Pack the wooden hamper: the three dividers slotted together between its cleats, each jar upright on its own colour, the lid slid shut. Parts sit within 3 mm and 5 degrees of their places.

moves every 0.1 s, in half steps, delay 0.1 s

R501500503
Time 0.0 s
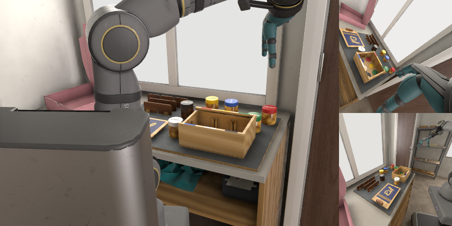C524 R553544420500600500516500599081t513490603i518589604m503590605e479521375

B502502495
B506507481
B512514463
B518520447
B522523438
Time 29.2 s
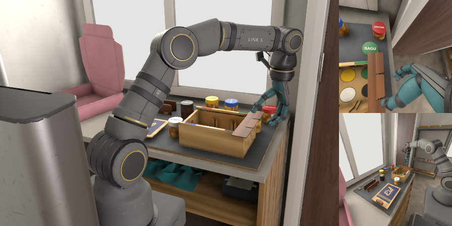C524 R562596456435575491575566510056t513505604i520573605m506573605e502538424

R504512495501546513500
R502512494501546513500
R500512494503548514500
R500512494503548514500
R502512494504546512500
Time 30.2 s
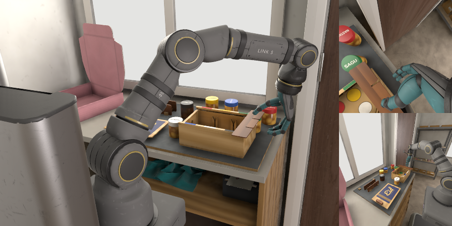C524 R563600456430564531558577474056t513505604i520573605m506573605e505540423

R498502499501510503500
R498504499502516505500
R498504499502516505500
hold
R500500500
hold
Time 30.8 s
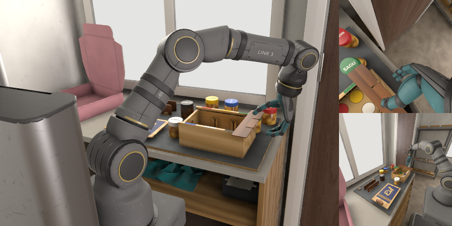C524 R563600456431562537554579471056t513505604i520573605m506573605e505539423

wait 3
Rt500506500i500494500m500495500
Rt500511500i500488500m500489500
Rt500512500i500487500m500488500
Rt500511500i500493500m500490500
Rt500503500i499499500m500499500
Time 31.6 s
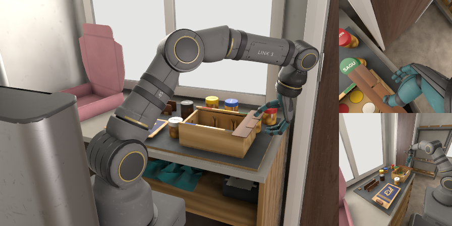C524 R563600456431562537554579471038t513513605i520564605m506564605e505539423

Rt500499500i500498500m500499500
Rt500499500i500499500
Rt500504500i500498500m500497500
Rt500502500i500498500m500498500
Rt500503500
Rt500506499i500496500m500497500
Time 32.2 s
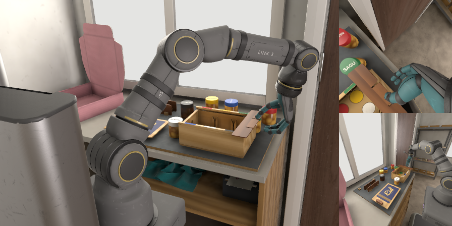C524 R563600456431562537554579471028t513519605i520559605m506559605e505539423

Rt500503500i500499500m500499500
R497502501500502500500t500501500
R490506504500506500500t500498500i500502500
R482510508i500501500
R478508511500506500500
R478504511
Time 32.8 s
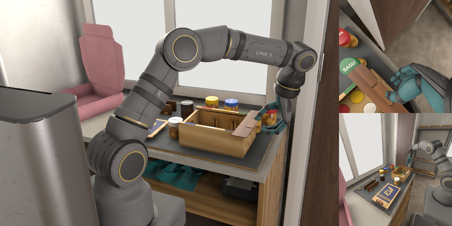C524 R561602457432562539553579469025t513520604i520558605m506558605e503538423

R480502511
R484500508
hold
hold
hold
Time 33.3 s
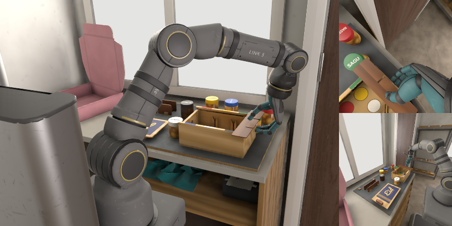C524 R557602458432562540553579469026t513520604i520558605m506558605e501536423

hold
Rt500505500i500495500m500495500
hold
Ri500495500
Rt500504500i500495500m500495500
Rt500503500i500495500m500495500
Rt500504500i500495500m500495500
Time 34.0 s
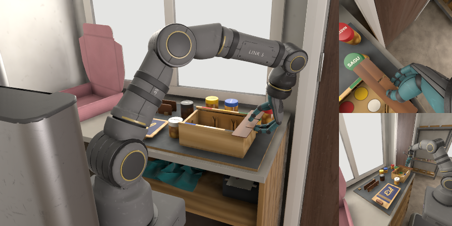C524 R557602458432562540553579469014t513526604i520552605m506552605e501536423

Rt500504500i500495500m500495500
Rt500504500i500495500m500495500
Rt500504500i500494500m500495500
Rt500504500i500494500m500495500
Rt500503499i499498499m499499499
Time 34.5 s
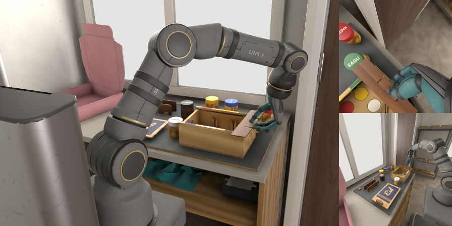C524 R557602458432562540553579469004t513530605i520546606m506546606e501536423

Rt501507497i498497498m499498498
Rt501512495i498496497m499497497
Rt501511496
R500492500m500496498
R500478500
